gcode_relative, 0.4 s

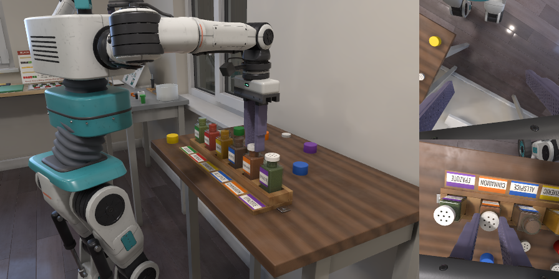R 190 -542 122, 0 0 -100, 37 93 0, 33. L 315 140 358, 0 0 -100, -30 95 0, 128. Base. Camera -469 -1007 412, 69 65 -33, 68 -73 -2

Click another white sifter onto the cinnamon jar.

T1 G91 G1 X0.0 Y-0.1 Z4.1 A0.2 B-0.1 C-0.1 S53.7
